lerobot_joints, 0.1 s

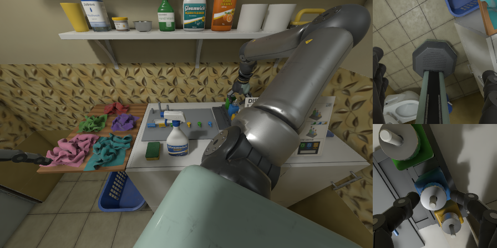R joints 31 130 -68 87 -56 26 -125, 150 -810 984, 2 -18 -98, -98 -20 2, 40, tips 0 -30 145, 23 97 134, 0 28 146, -23 98 133. L joints 143 10 -117 96 -69 50 -98, 484 29 1132, 0 0 -100, 0 -100 0, 126, tips 0 76 145, 23 -74 147, 0 -74 147, -23 -74 147. Torso joints 676. Base. Head -61 42. Camera 93 -76 1409, 36 -64 -68, -87 -49 0
{"right_j1.pos": 30.7, "right_j2.pos": 129.6, "right_j3.pos": -67.5, "right_j4.pos": 86.7, "right_j5.pos": -55.7, "right_j6.pos": 25.8, "right_j7.pos": -124.8, "right_grip.pos": 32, "right_thumb_x.pos": 0.0, "right_thumb_y.pos": -30.0, "right_thumb_z.pos": 144.9, "right_index_x.pos": 23.0, "right_index_y.pos": 96.9, "right_index_z.pos": 133.8, "right_middle_x.pos": 0.0, "right_middle_y.pos": 28.1, "right_middle_z.pos": 146.2, "right_ring_x.pos": -23.0, "right_ring_y.pos": 97.9, "right_ring_z.pos": 133.2, "left_j1.pos": 142.5, "left_j2.pos": 10.3, "left_j3.pos": -117.2, "left_j4.pos": 96.0, "left_j5.pos": -69.0, "left_j6.pos": 49.5, "left_j7.pos": -97.6, "left_grip.pos": 100, "left_thumb_x.pos": 0.0, "left_thumb_y.pos": 75.7, "left_thumb_z.pos": 144.9, "left_index_x.pos": 23.0, "left_index_y.pos": -74.0, "left_index_z.pos": 146.6, "left_middle_x.pos": 0.0, "left_middle_y.pos": -74.0, "left_middle_z.pos": 146.6, "left_ring_x.pos": -23.0, "left_ring_y.pos": -74.0, "left_ring_z.pos": 146.6, "t1.pos": 676.0, "forward.pos": 0.0, "left.pos": 0.0, "turn_left.pos": 0.0, "pan.pos": -60.5, "tilt.pos": 42.4}

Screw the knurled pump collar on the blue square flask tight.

{"right_j1.pos": 29.2, "right_j2.pos": 131.6, "right_j3.pos": -71.2, "right_j4.pos": 87.0, "right_j5.pos": -47.4, "right_j6.pos": 30.6, "right_j7.pos": -145.4, "right_grip.pos": 32, "right_thumb_x.pos": 0.0, "right_thumb_y.pos": -30.3, "right_thumb_z.pos": 144.9, "right_index_x.pos": 23.0, "right_index_y.pos": 101.9, "right_index_z.pos": 129.7, "right_middle_x.pos": 0.0, "right_middle_y.pos": 28.3, "right_middle_z.pos": 146.2, "right_ring_x.pos": -23.0, "right_ring_y.pos": 101.7, "right_ring_z.pos": 129.9, "left_j1.pos": 142.5, "left_j2.pos": 10.2, "left_j3.pos": -117.2, "left_j4.pos": 95.9, "left_j5.pos": -69.0, "left_j6.pos": 49.5, "left_j7.pos": -97.7, "left_grip.pos": 100, "left_thumb_x.pos": 0.0, "left_thumb_y.pos": 75.7, "left_thumb_z.pos": 144.9, "left_index_x.pos": 23.0, "left_index_y.pos": -74.0, "left_index_z.pos": 146.6, "left_middle_x.pos": 0.0, "left_middle_y.pos": -74.0, "left_middle_z.pos": 146.6, "left_ring_x.pos": -23.0, "left_ring_y.pos": -74.0, "left_ring_z.pos": 146.6, "t1.pos": 675.9, "forward.pos": 0.0, "left.pos": 0.0, "turn_left.pos": 0.0, "pan.pos": -60.5, "tilt.pos": 42.4}
